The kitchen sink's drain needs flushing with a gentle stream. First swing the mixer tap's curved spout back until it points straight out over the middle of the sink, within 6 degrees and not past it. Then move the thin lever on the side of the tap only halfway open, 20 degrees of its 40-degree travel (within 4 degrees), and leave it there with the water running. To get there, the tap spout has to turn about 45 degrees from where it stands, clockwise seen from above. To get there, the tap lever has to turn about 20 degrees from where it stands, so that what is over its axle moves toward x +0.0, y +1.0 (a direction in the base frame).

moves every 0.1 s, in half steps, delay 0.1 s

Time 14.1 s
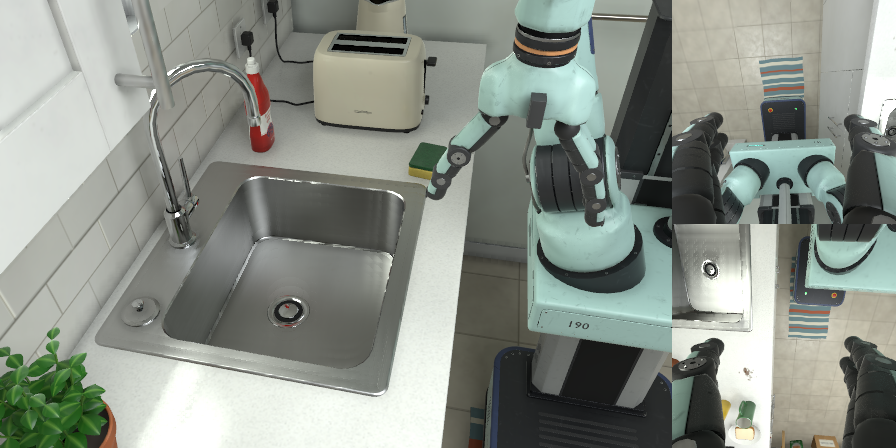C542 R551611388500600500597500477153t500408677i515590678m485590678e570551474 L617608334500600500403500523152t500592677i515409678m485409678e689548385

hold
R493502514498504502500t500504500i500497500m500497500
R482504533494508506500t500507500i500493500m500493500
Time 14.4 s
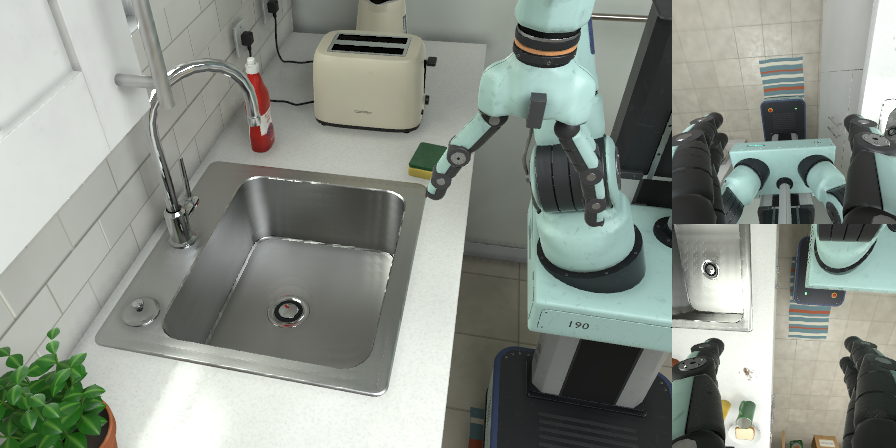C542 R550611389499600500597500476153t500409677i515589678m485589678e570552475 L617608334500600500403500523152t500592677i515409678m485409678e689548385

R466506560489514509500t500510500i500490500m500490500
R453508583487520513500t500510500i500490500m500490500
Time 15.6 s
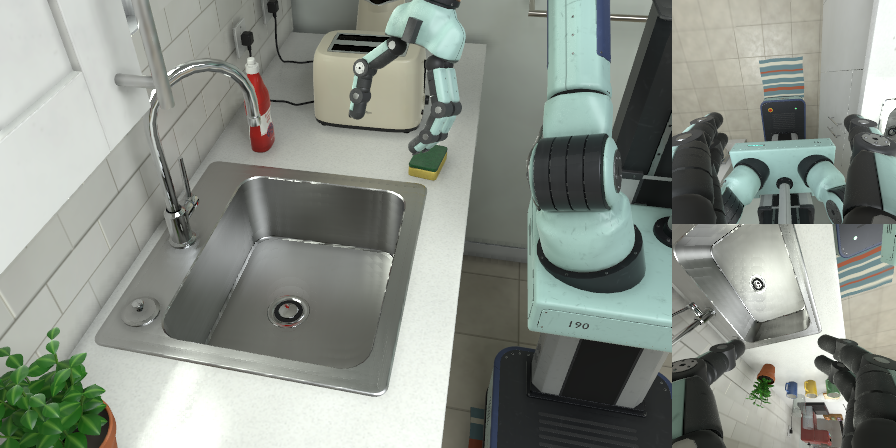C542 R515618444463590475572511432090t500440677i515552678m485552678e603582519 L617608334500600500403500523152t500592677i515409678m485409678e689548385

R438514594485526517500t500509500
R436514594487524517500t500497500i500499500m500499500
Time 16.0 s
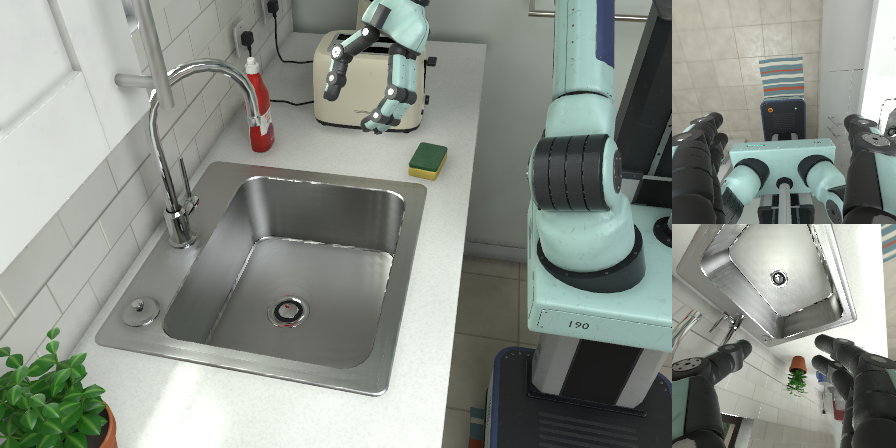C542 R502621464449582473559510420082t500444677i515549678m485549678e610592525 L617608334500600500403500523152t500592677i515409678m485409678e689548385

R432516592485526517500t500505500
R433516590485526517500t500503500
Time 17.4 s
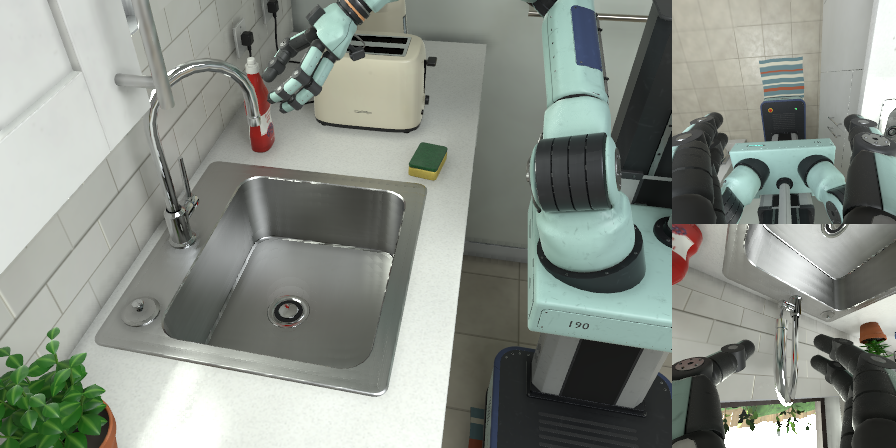C542 R470630495426563478528500404076t500450677i515548678m485548678e606605532 L617608334500600500403500523152t500592677i515409678m485409678e689548385

R498500500
R490506497t500504500i500496500m500496500
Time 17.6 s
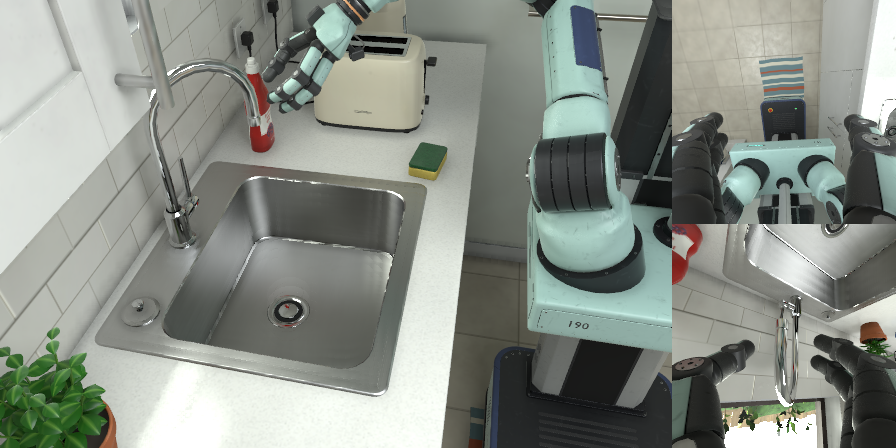C542 R470630495426563478528500404076t500450677i515548678m485548678e606605532 L617608334500600500403500523152t500592677i515409678m485409678e689548385

R478516493t500505500i500495500m500495500
R467524488t500505500i500495500m500495500
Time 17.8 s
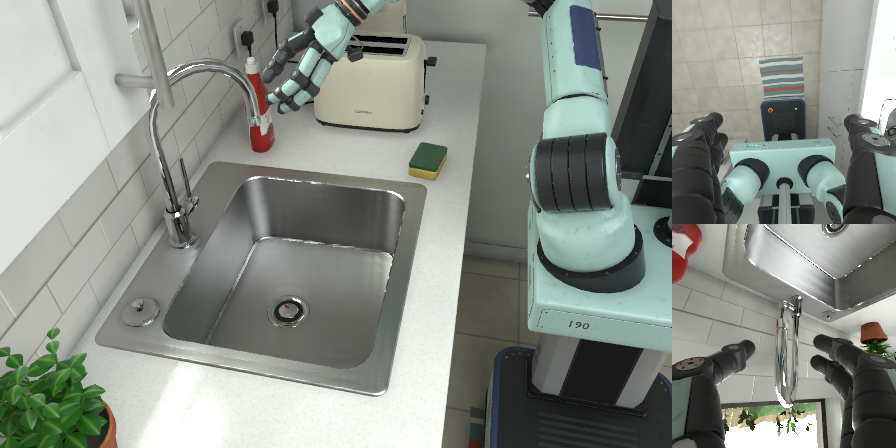C542 R468631494426563478528500404071t500452677i515546678m485546678e604605533 L617608334500600500403500523152t500592677i515409678m485409678e689548385

R461528484t500505500i500495500m500495500
R463530478498500502500i500497500m500497500
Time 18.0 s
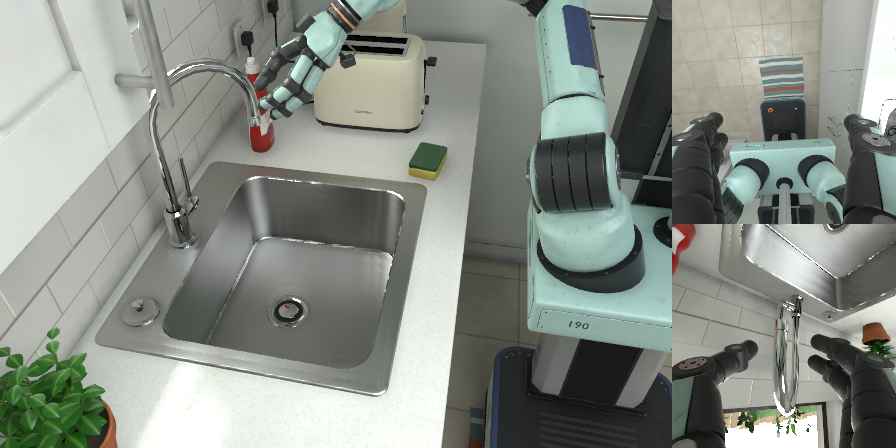C542 R464634493426563478528500404066t500455677i515543678m485543678e600605533 L617608334500600500403500523152t500592677i515409678m485409678e689548385

R474526470t500513498i500490499m500490499
R492514467t500501500i500499500m500499500
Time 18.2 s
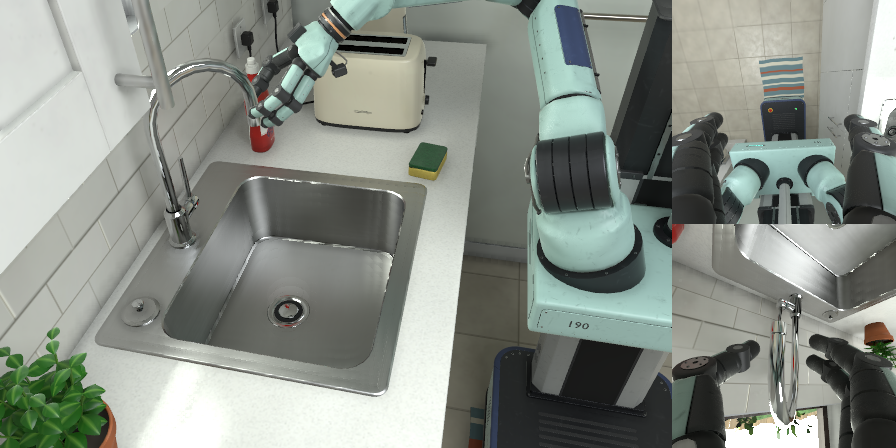C542 R461637490425563477529499404059t500459676i515540678m485540678e596605533 L617608334500600500403500523152t500592677i515409678m485409678e689548385

R508504466t500499500
R521500453t500495501
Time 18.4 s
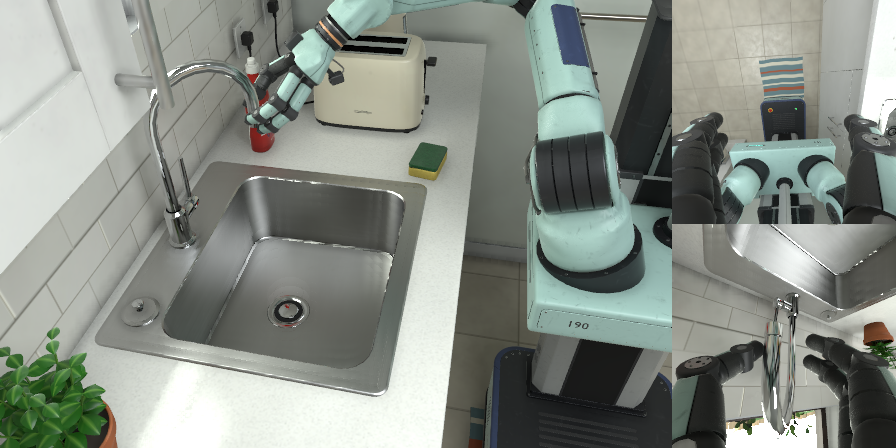C542 R461638486425563478528500404058t500459677i515539678m485539678e596603533 L617608334500600500403500523152t500592677i515409678m485409678e689548385

R526500437i500501500m500501500
R525500425e499470486
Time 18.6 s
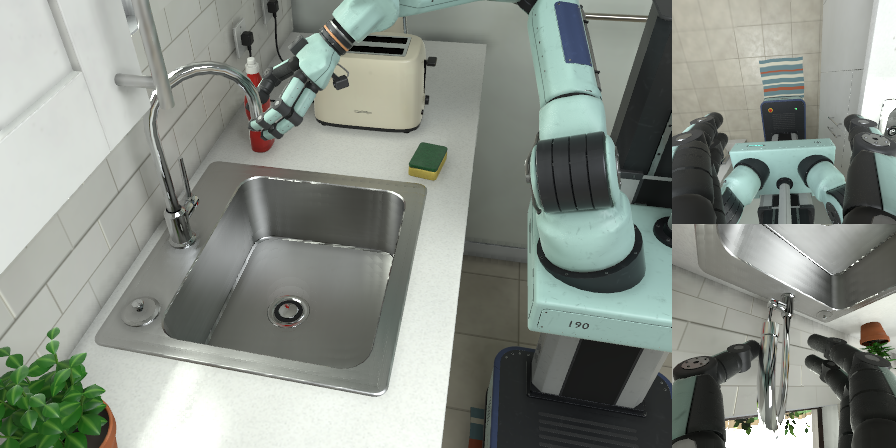C542 R464638480425562478528500404061t500457677i515540678m485540678e597600531 L617608334500600500403500523152t500592677i515409678m485409678e689548385

R519498425e491470485
R513498425e481466483
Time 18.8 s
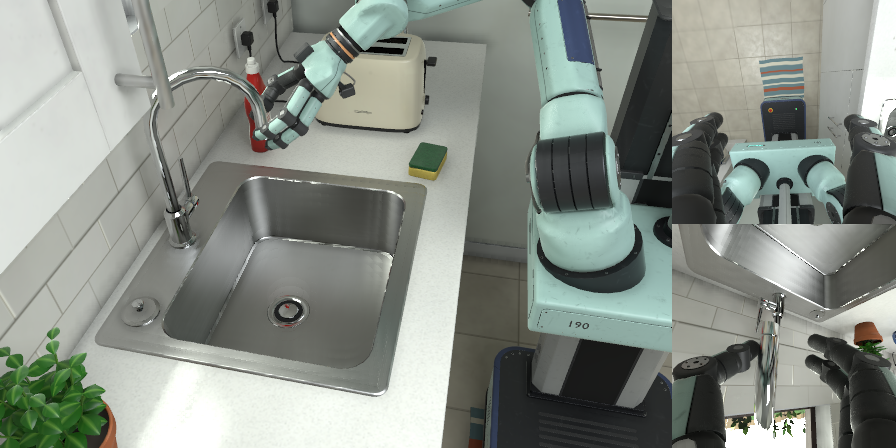C542 R466638472425562478528500404062t500457677i515540678m485540678e596597530 L617608334500600500403500523152t500592677i515409678m485409678e689548385

R506500426e473464480
R500500434t500501499e469468482
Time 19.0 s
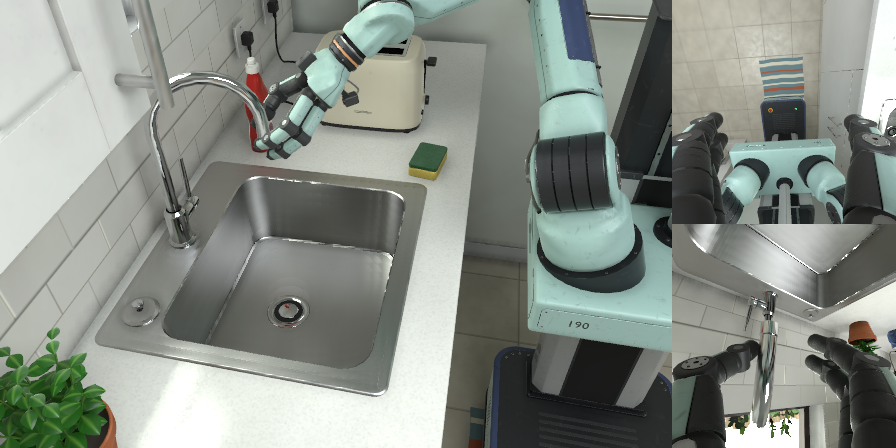C542 R467638465425563478528500404062t500456677i515540678m485540678e594593527 L617608334500600500403500523152t500592677i515409678m485409678e689548385

R497500446t500502499e471476484
R498500464e479484489
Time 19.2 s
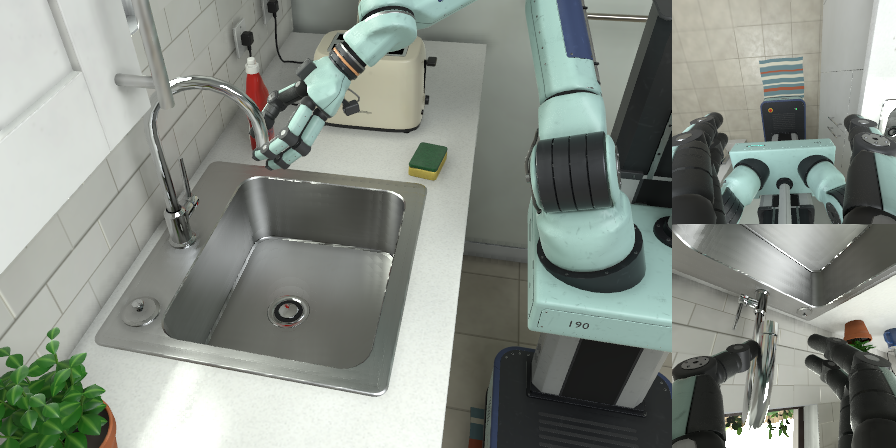C542 R466638459425563478528500404061t500457676i515540678m485540678e591590526 L617608334500600500403500523152t500592677i515409678m485409678e689548385

R497500478500500500500e484490493
hold
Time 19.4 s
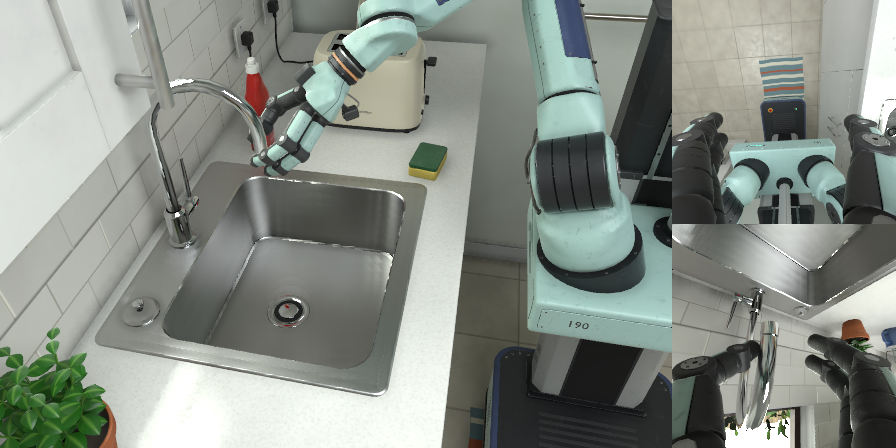C542 R466638456425563478528500404061t500457676i515540678m485540678e589589525 L617608334500600500403500523152t500592677i515409678m485409678e689548385

R500500496t500502500
hold
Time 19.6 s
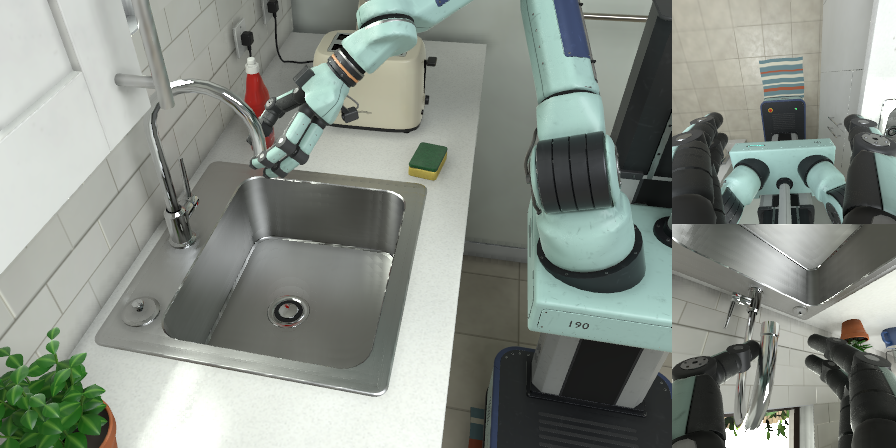C542 R466638456425563478528500404060t500458676i515540678m485540678e589588525 L617608334500600500403500523152t500592677i515409678m485409678e689548385

hold
R509492511500496500500t500500501i500499500m500499500
R519484525500494500500i500495500m500495500
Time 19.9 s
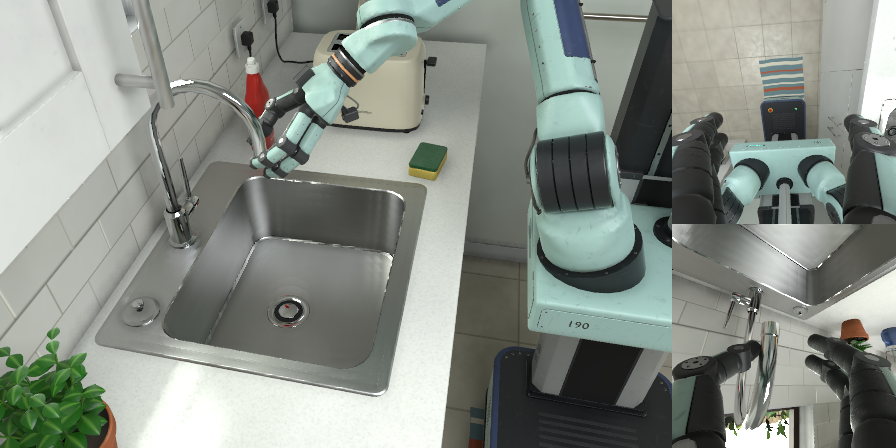C542 R467638456426563477529500404060t500458677i515540678m485540678e590589525 L617608334500600500403500523152t500592677i515409678m485409678e689548385

R531480550500490498500t500499500i500492500m500492500
R536484570502484498500i500489500m500489500e556568535
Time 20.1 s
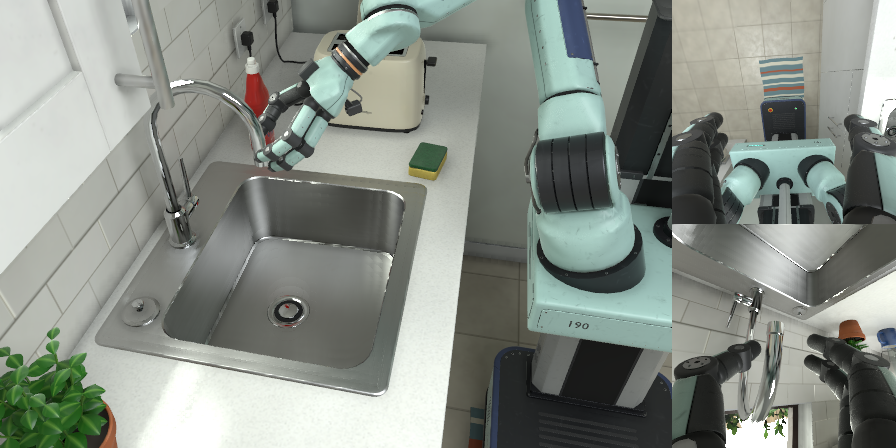C542 R470635461426563475532500405056t500458677i515537678m485537678e595593527 L617608334500600500403500523152t500592677i515409678m485409678e689548385

R527496584502480498500t500501499i500493500m500493500e544586541
R511510591500480496500t500510498i500497499m500497499
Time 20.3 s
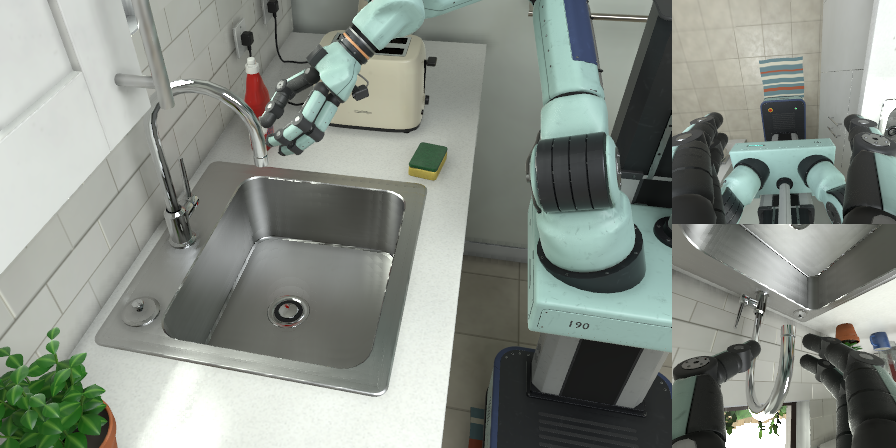C542 R473635469428563471539501408051t500458677i515530678m485530678e600602532 L617608334500600500403500523152t500592677i515409678m485409678e689548385

R485524591500478496500t500502500i500499500m500499500e496564526
R457532586502478496500t500504500i500496500m500496500e469542518
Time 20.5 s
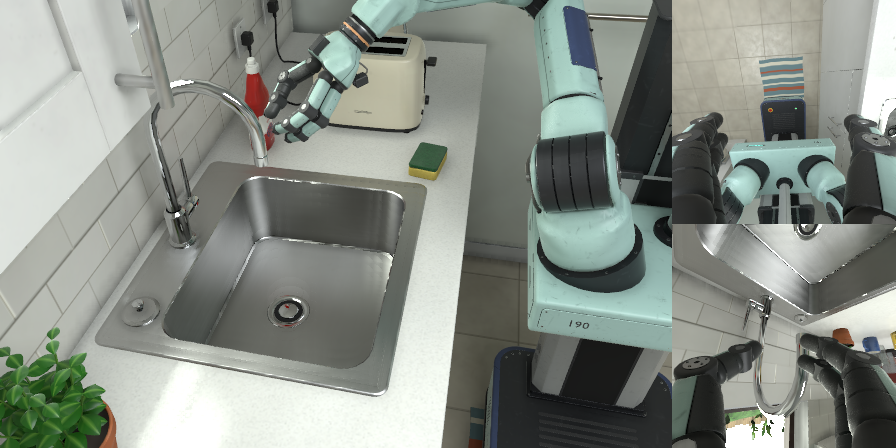C542 R472637479432564465546500411044t500463676i515530677m485530677e601609535 L617608334500600500403500523152t500592677i515409678m485409678e689548385

R432536572502480496500t500504501e437526512
R417536555502482496500t500508500e415526511
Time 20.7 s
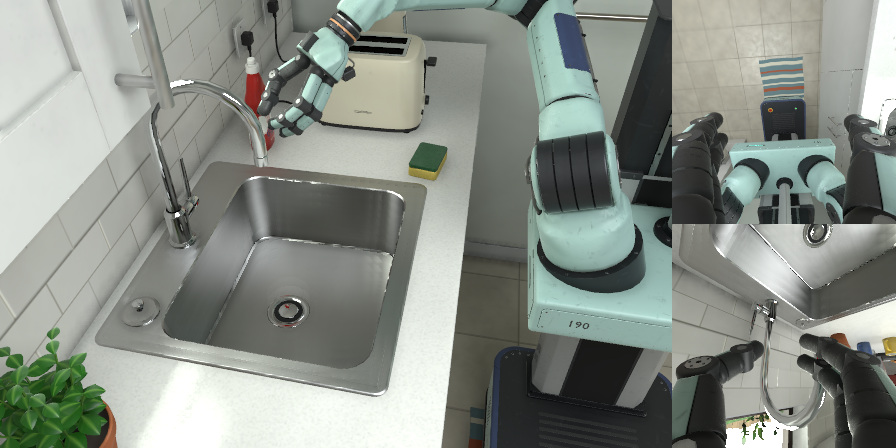C542 R466640487436565460553500415041t500464676i515527678m485527678e595613536 L617608334500600500403500523152t500592677i515409678m485409678e689548385

R408534537502484498500t500504500i500499500m500499500e401528506
R402532524502486498500t500512497i500490498m500490498e394524498
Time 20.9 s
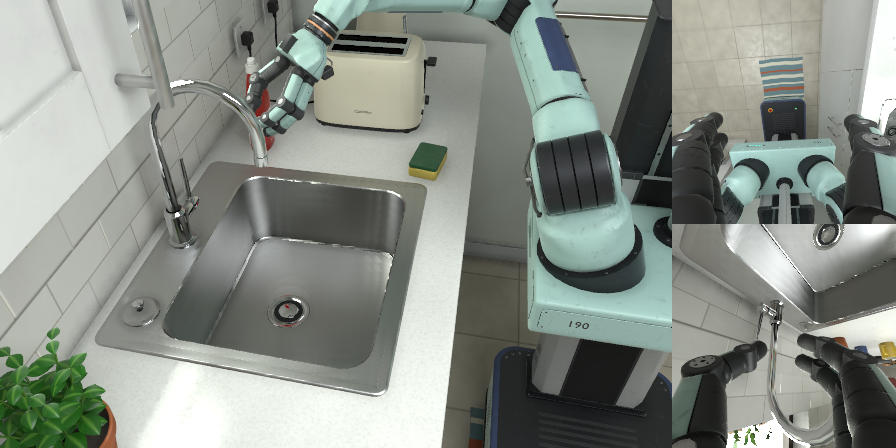C542 R456644491439566456558499419036t500468676i515526678m485526678e584616537 L617608334500600500403500523152t500592677i515409678m485409678e689548385

R399534512502490498500t500501500i500499500m500499500e392520490
R400536502504492500500t500503501e397524486
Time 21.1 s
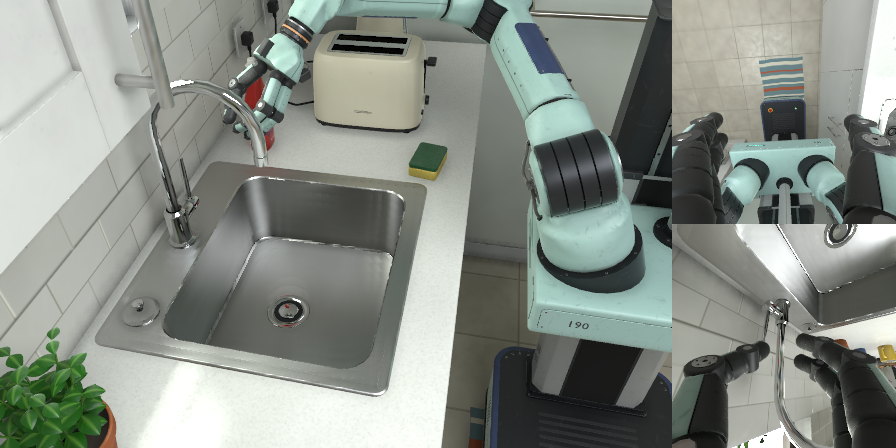C542 R446648492442567453562499422026t500474675i515521677m485521677e572618536 L617608334500600500403500523152t500592677i515409678m485409678e689548385

R402540490i500504501m500504501e403524482
R407544480502500500500e411520477
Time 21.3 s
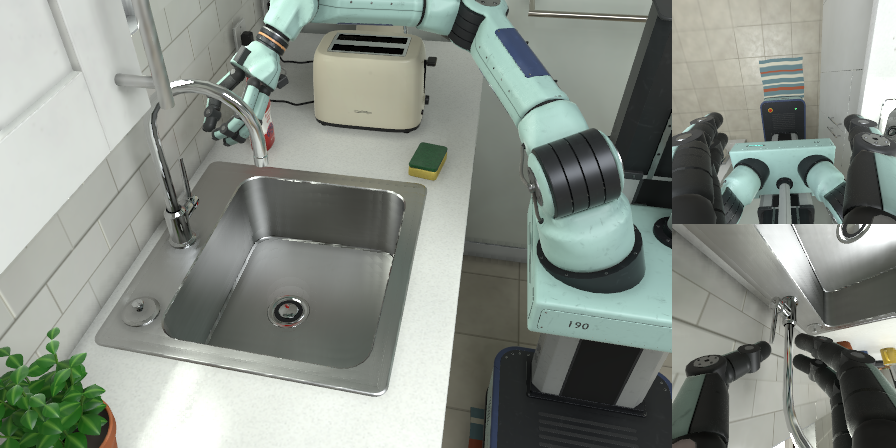C542 R435652491443567452564499423030t500472677i515524678m485524678e562621534 L617608334500600500403500523152t500592677i515409678m485409678e689548385

R424546471
R444544471
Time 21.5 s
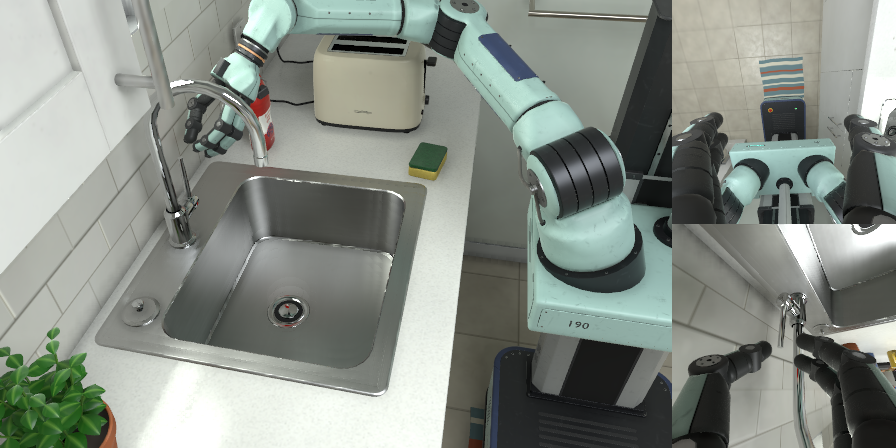C542 R427657489444567452564499423030t500473677i515525678m485525678e553624532 L617608334500600500403500523152t500592677i515409678m485409678e689548385

R463534476
R477522483
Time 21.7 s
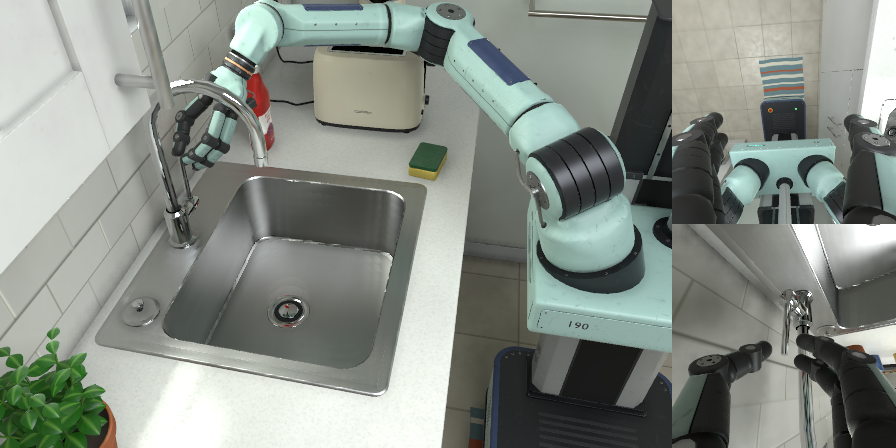C542 R423661486444567452564499423030t500473677i515525678m485525678e549625530 L617608334500600500403500523152t500592677i515409678m485409678e689548385

R489512489
hold
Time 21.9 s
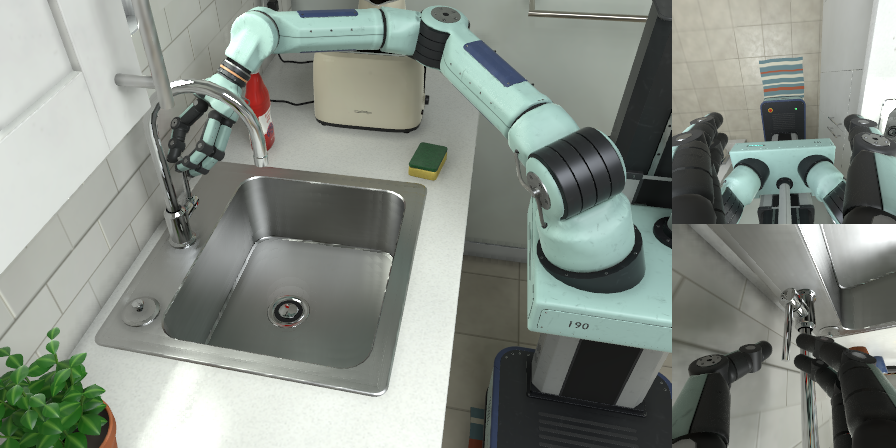C542 R421663485443567453564499423030t500473677i515525678m485525678e548626530 L617608334500600500403500523152t500592677i515409678m485409678e689548385

hold
hold
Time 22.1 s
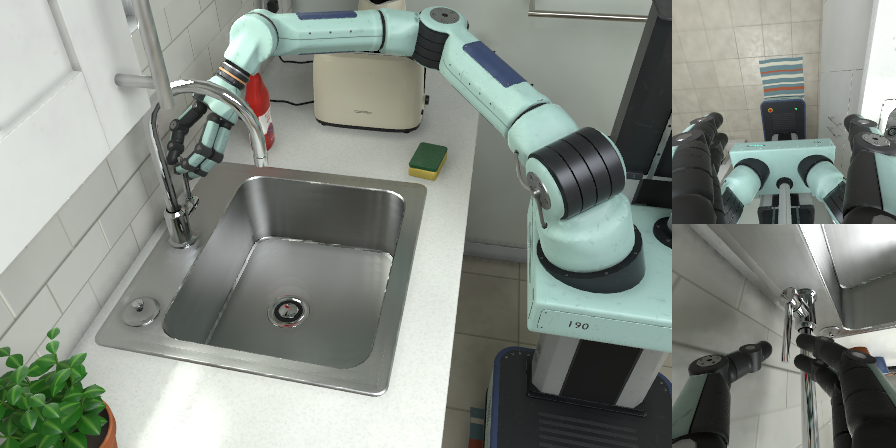C542 R421663485443567453563500423030t500473677i515525678m485525678e548626530 L617608334500600500403500523152t500592677i515409678m485409678e689548385

hold
R494504494500500502500t500501500
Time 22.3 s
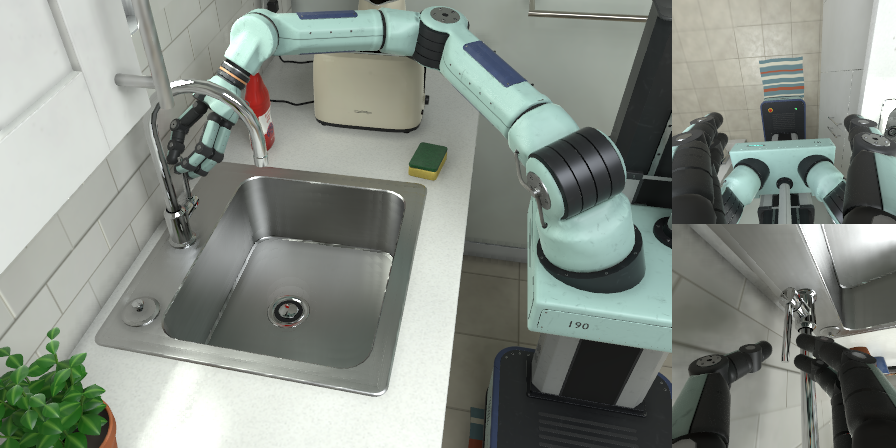C542 R421663485443567453563500423030t500473677i515525678m485525678e548626530 L617608334500600500403500523152t500592677i515409678m485409678e689548385

R491510487t500504500i500497500m500497500
R501508486t500507498i500496499m500496499
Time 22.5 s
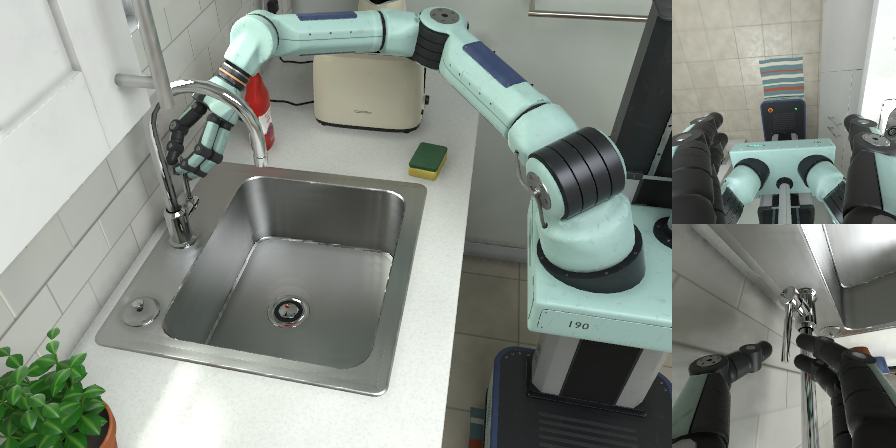C542 R420664483442567453564500423028t500474677i515525678m485525678e547627530 L617608334500600500403500523152t500592677i515409678m485409678e689548385

R513500489t500501500i500499500m500499500
R520496493t500501500
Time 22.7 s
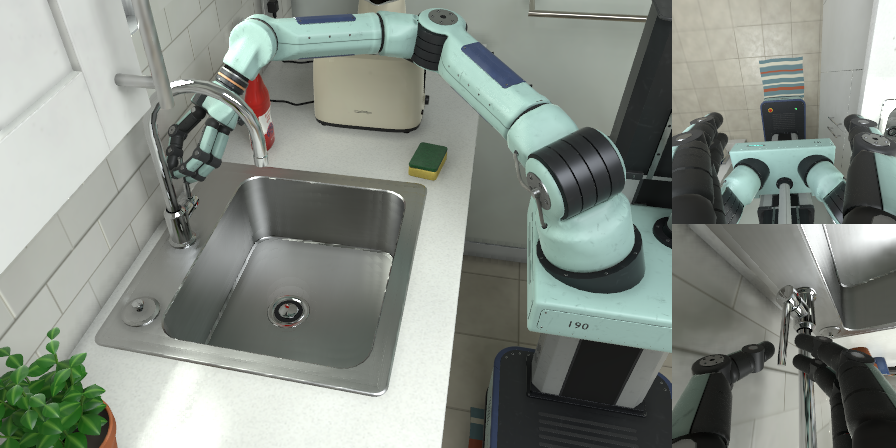C542 R421664482442567453563500423022t500478676i515522677m485522677e549627530 L617608334500600500403500523152t500592677i515409678m485409678e689548385

R518496493t500508497i500494498m500494498
R520498493t500518493i500487496m500487496
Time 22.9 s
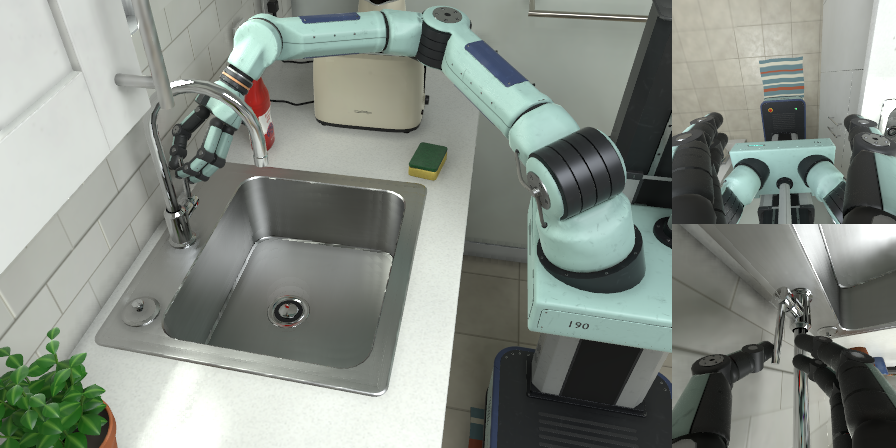C542 R423664482442567453563500423024t500476677i515522677m485522677e550626531 L617608334500600500403500523152t500592677i515409678m485409678e689548385

R526498494t500520492i500487496m500487496
R531498492t500514495i500492498m500492498
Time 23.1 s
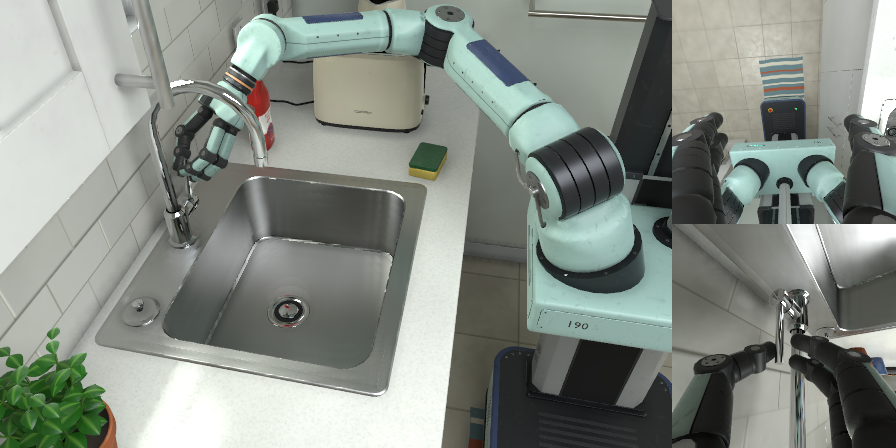C542 R425664481442567453563500423004t500486673i515513674m485513674e552626532 L616608334500600500403500523152t500592677i515409678m485409678e689548385

R527500492t500489504i500509504m500509504
R520502495t500485505i500511504
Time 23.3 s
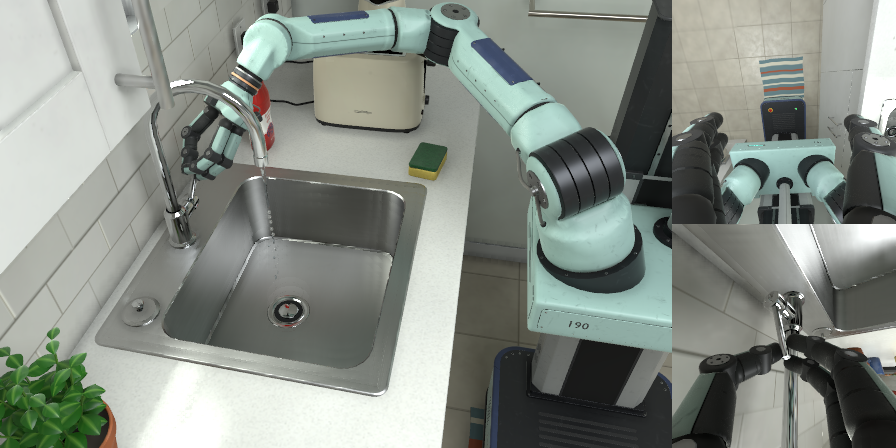C542 R428663480442567453563500423004t500487673i515513675m485512675e555625532 L617608334500600500403500523152t500592677i515409678m485409678e689548385

R514502497t500484505
Rt500493502i500504501
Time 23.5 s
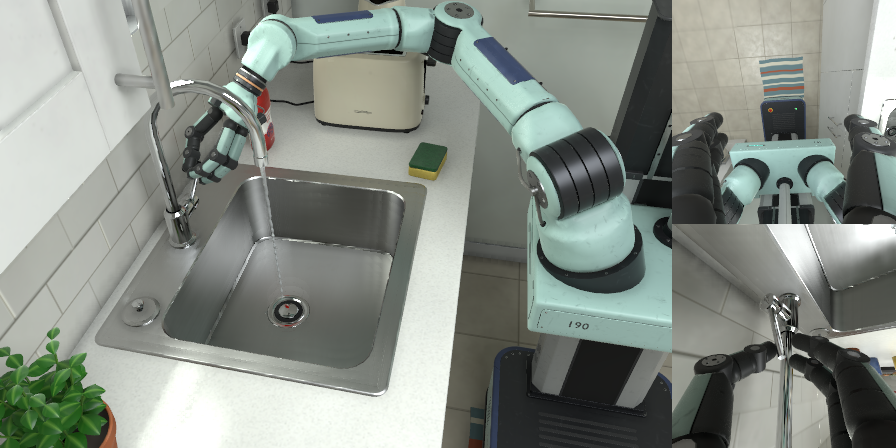C542 R430664480442567453563500423024t500475677i515522678m485520678e556625533 L617608334500600500403500523152t500592677i515409678m485409678e689548385

R502500500t500501500i500501500
Rt500504499i500499500
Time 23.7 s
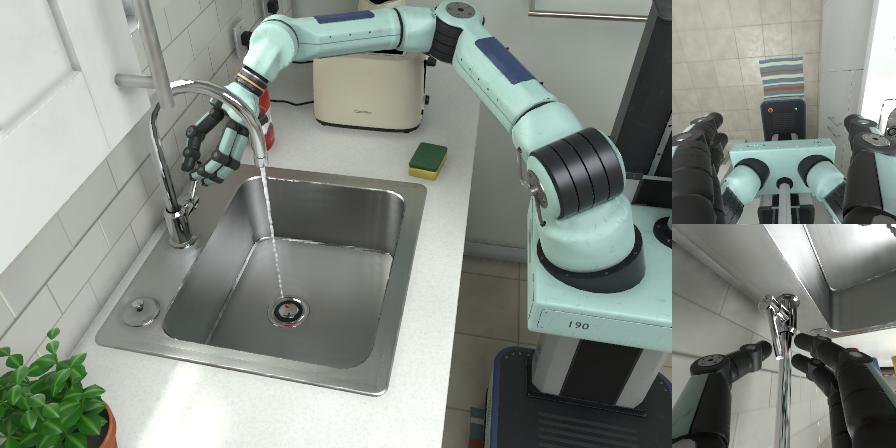C542 R430664480442567453563500423027t500473678i515522678m485521678e556625533 L617608334500600500403500523152t500592677i515409678m485409678e689548385

hold
hold
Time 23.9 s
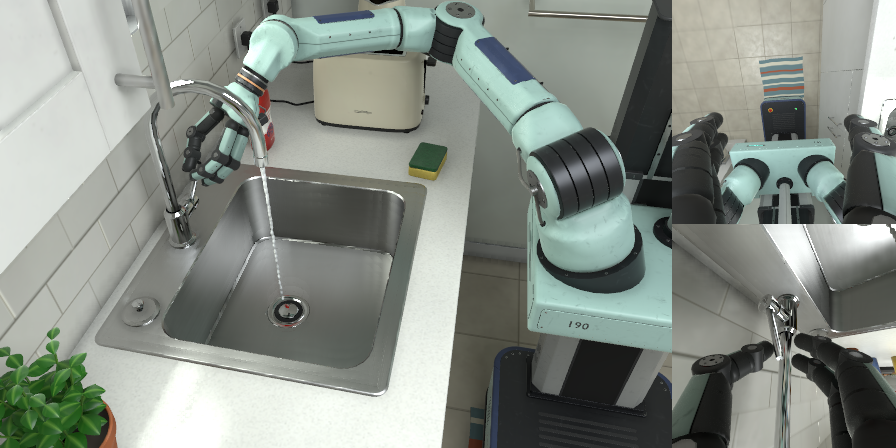C542 R430664480442567453563500423024t500476677i515522678m485521678e556625533 L617608334500600500403500523152t500592677i515409678m485409678e689548385

hold
hold
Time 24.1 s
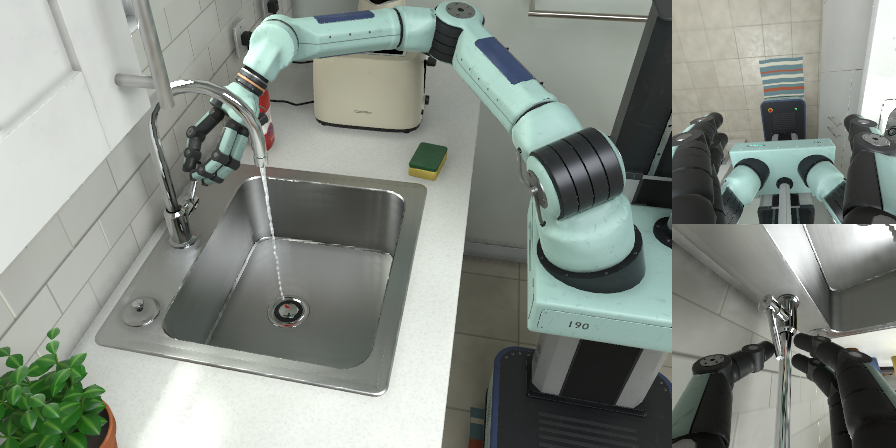C542 R430664480442567453563500423023t500476677i515522678m485521678e556625533 L617608334500600500403500523152t500592677i515409678m485409678e689548385

hold
R498490504t500499500i500502500m500503500
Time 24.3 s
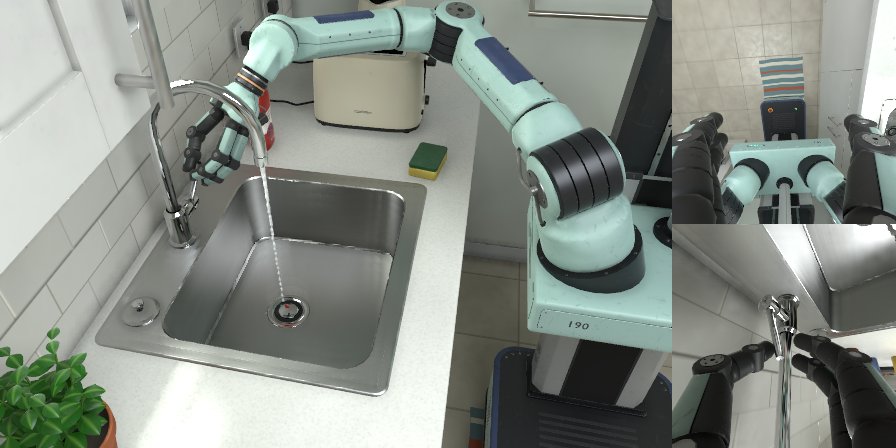C542 R430664480442567453563500423023t500476677i515522678m485521678e556625533 L617608334500600500403500523152t500592677i515409678m485409678e689548385

R498476508t500495500i500506500m500506500
R505460514t500492500i500509500m500509500
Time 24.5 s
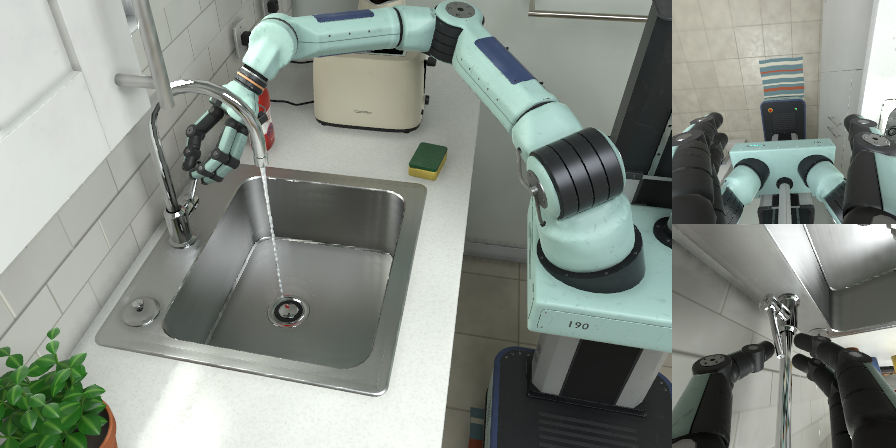C542 R429662481442567453563500423027t500475677i515523678m485524678e556624533 L617608334500600500403500523152t500592677i515409678m485409678e689548385

R519452519t500489500i500511500m500511500
R548456529t500489500i500511500m500511500e545486513
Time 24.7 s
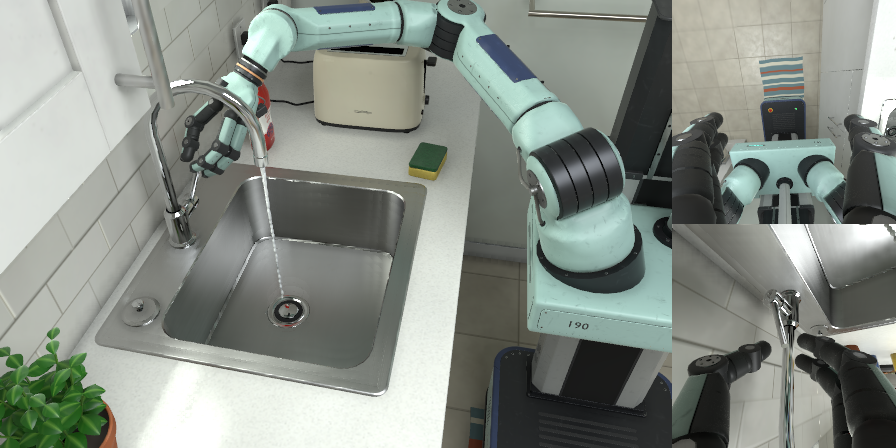C542 R431657483442567453563500423039t500469677i515530678m485530678e558621533 L617608334500600500403500523152t500592677i515409678m485409678e689548385

R574466536t500489500i500511500m500511500
R590482543
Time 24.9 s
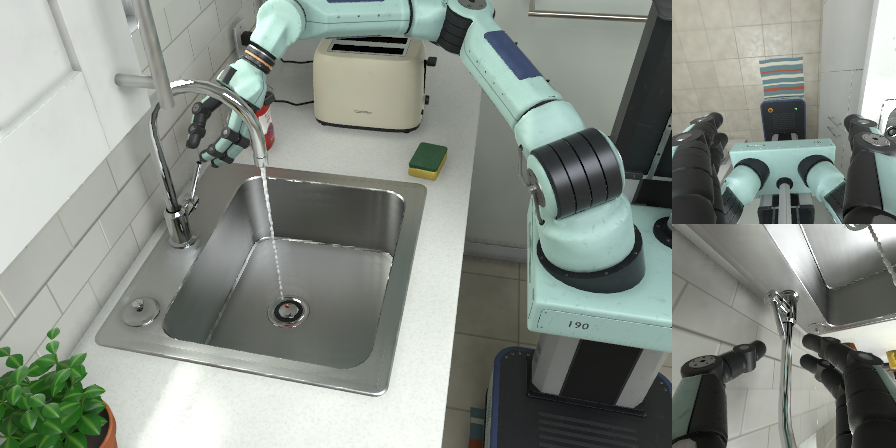C542 R438653487442567453563500422052t500462677i515536678m485536678e565621535 L617608334500600500403500523152t500592677i515409678m485409678e689548385

R594494544
R594504544e597490512
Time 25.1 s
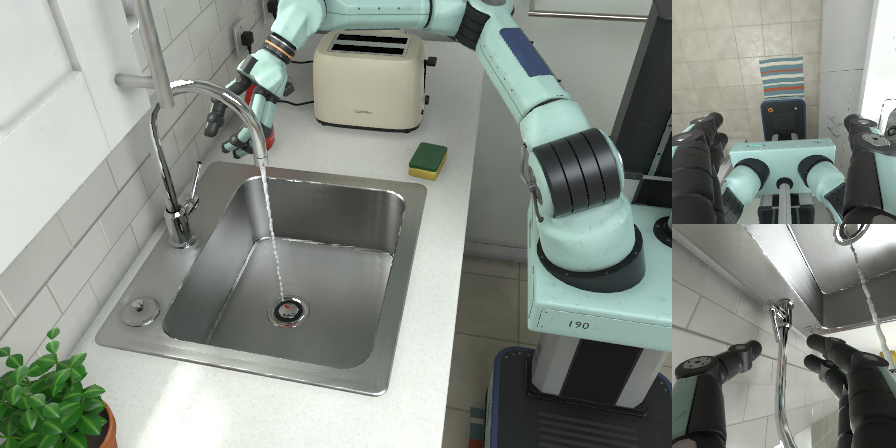C542 R448652491442567453563501422059t500458677i515540678m485540678e575621537 L617608334500600500403500523152t500592677i515409678m485409678e689548385

R590508543e594486506
R570508534e574484500
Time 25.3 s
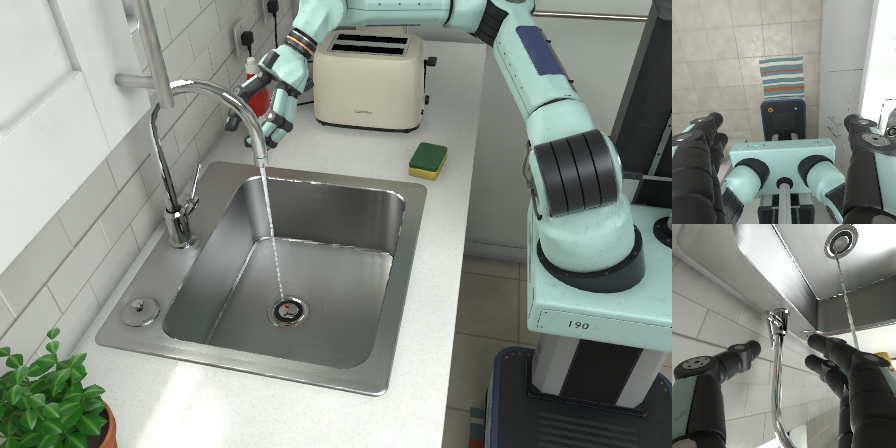C542 R457653496442567453563501422060t500458677i515540678m485540678e585619538 L617608334500600500403500523152t500592677i515409678m485409678e689548385

R545506523e546482497
R521506511e522488497
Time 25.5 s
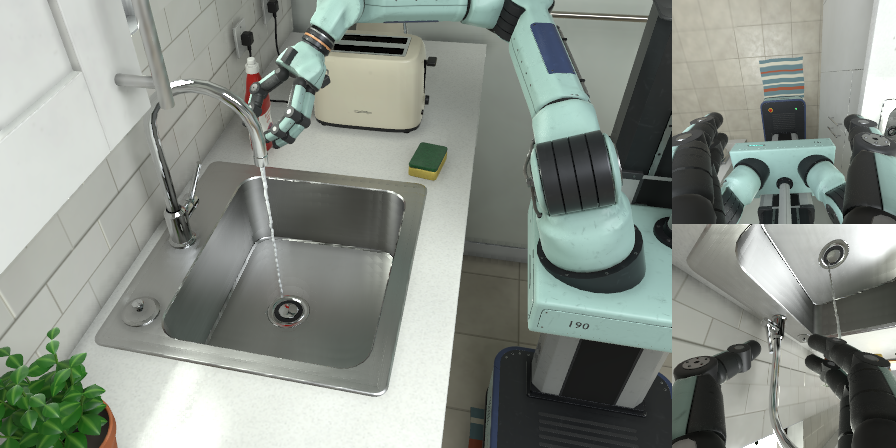C542 R463653498442566453563500422060t500458677i515540678m485540678e591617538 L617608334500600500403500523152t500592677i515409678m485409678e689548385

Re506494498
hold
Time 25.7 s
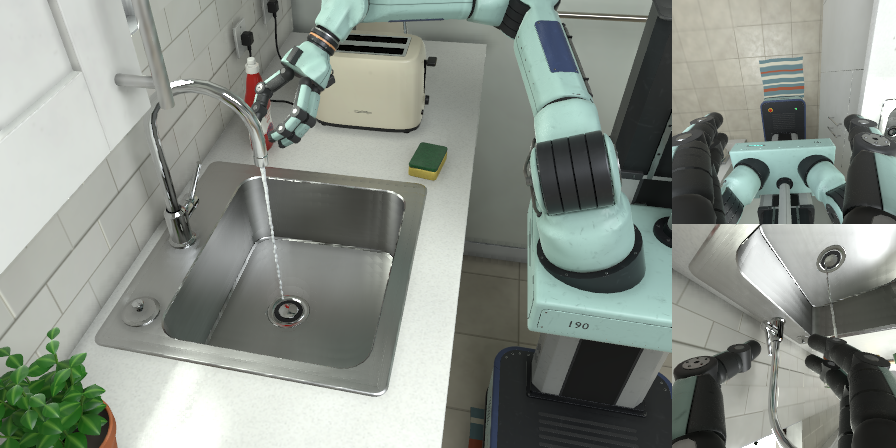C542 R464654499442567453563500423060t500458677i515540678m485540678e592617537 L617608334500600500403500523152t500592677i515409678m485409678e689548385

hold
hold
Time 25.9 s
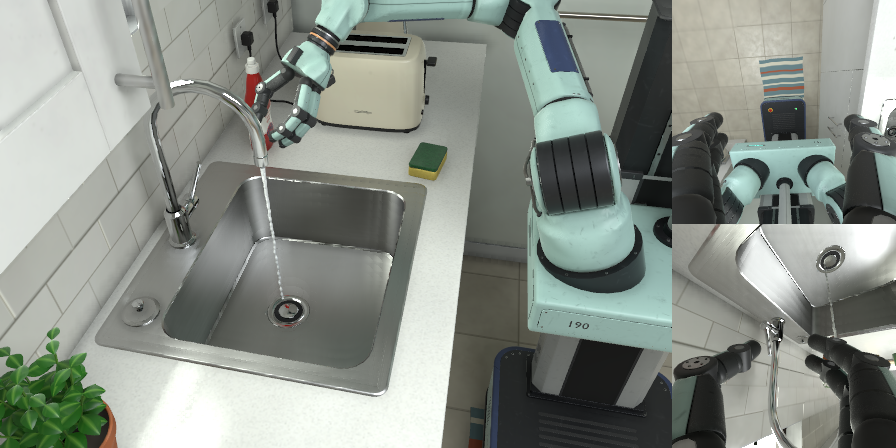C542 R464654499442567453563500423060t500458677i515540678m485540678e592616537 L617608334500600500403500523152t500592677i515409678m485409678e689548385

hold
hold
